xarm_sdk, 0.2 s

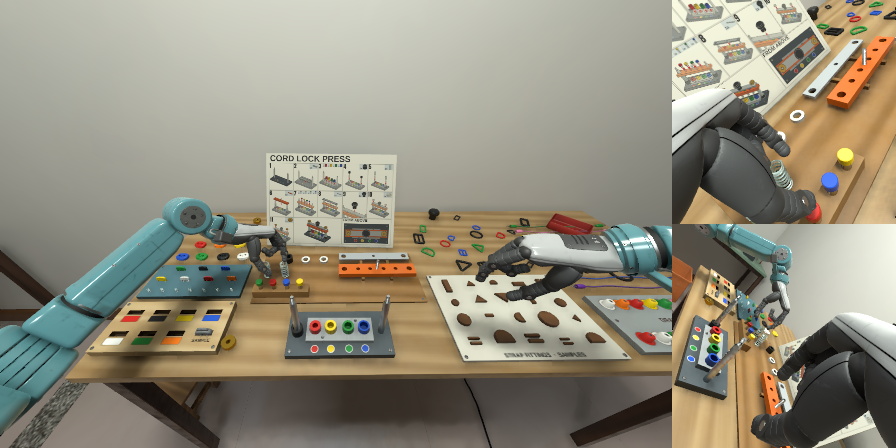R 441 -270 202, 15 35 -93, 37 85 38, 26, tips 15 19 124, 15 75 125, 6 44 74. L 595 149 94, -20 -34 -92, -86 50 1, 25, tips 15 -19 124, 15 -75 125, 6 -44 74. Base. Head 0 35. Camera 198 0 499, 81 0 -58, 0 -100 0
right.set_servo_cartesian([441.2, -270.2, 201.7, 157.8, -0.2, 156.7])
right.set_gripper_position(226)
right.move_thumb(15.4, 18.7, 124.4)
right.move_index(15.4, 74.9, 125.5)
right.move_middle(6.0, 43.6, 74.2)
left.set_servo_cartesian([594.5, 148.9, 94.1, 179.6, -23.1, -120.0])
left.set_gripper_position(222)
left.move_thumb(15.1, -19.3, 124.2)
left.move_index(14.9, -74.9, 125.2)
left.move_middle(6.1, -43.8, 73.9)
base.move(0.0, 0.0, 0.0)
head.move(-0.1, 35.5)

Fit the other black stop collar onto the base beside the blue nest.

right.set_servo_cartesian([441.2, -270.3, 201.7, 157.8, -0.3, 156.7])
right.move_thumb(15.5, 18.1, 124.4)
right.move_index(15.4, 75.2, 125.4)
right.move_middle(5.8, 43.8, 73.7)
left.set_servo_cartesian([648.1, 150.8, 99.1, 179.8, -22.4, -116.1])
left.set_gripper_position(221)
left.move_thumb(15.2, -18.9, 124.2)
left.move_index(14.8, -75.3, 124.8)
left.move_middle(6.1, -43.8, 74.5)
base.move(0.0, 0.1, 0.0)
head.move(-0.1, 35.7)
